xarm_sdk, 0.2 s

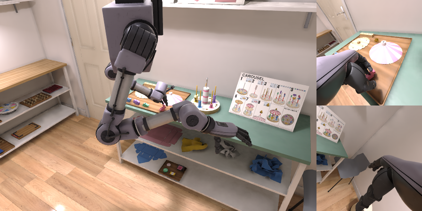R 379 -302 306, 36 -12 -92, 93 13 35, 96, tips 15 -12 123, 26 105 124, 5 106 125, -16 106 122, -40 102 103. L 130 403 84, 31 10 -95, 44 -89 5, 28, tips 15 -25 124, 22 -68 126, 5 -68 125, -11 -40 66, -27 -37 59. Base. Camera 120 -934 885, -3 85 -52, 100 1 -4
right.set_servo_cartesian([379.5, -301.9, 306.4, 159.4, 9.0, 94.8])
right.set_gripper_position(850)
right.move_thumb(15.0, -12.1, 123.0)
right.move_index(25.9, 105.5, 124.4)
right.move_middle(5.0, 106.4, 125.3)
right.move_ring(-16.1, 106.2, 121.7)
right.move_little(-39.7, 102.0, 103.2)
left.set_servo_cartesian([129.8, 402.5, 84.4, 177.1, -18.6, 27.3])
left.set_gripper_position(246)
left.move_thumb(15.0, -25.4, 124.2)
left.move_index(22.4, -68.3, 125.6)
left.move_middle(5.0, -68.0, 125.3)
left.move_ring(-11.3, -40.2, 66.1)
left.move_little(-27.0, -37.5, 59.2)
base.move(0.0, 0.0, 0.0)

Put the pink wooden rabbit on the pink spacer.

right.set_servo_cartesian([379.5, -301.8, 306.4, 159.4, 9.0, 94.8])
right.move_thumb(15.0, -12.0, 123.1)
right.move_index(25.9, 105.4, 124.4)
right.move_middle(5.0, 106.3, 125.3)
right.move_ring(-16.1, 106.2, 121.8)
left.set_servo_cartesian([104.9, 413.1, 77.0, 179.0, -21.0, 36.2])
left.set_gripper_position(248)
left.move_thumb(15.1, -24.7, 124.2)
left.move_index(22.3, -68.2, 124.8)
left.move_middle(5.0, -68.0, 124.5)
left.move_ring(-11.5, -40.6, 65.8)
left.move_little(-27.3, -37.3, 58.8)
base.move(-0.1, 0.2, 0.0)
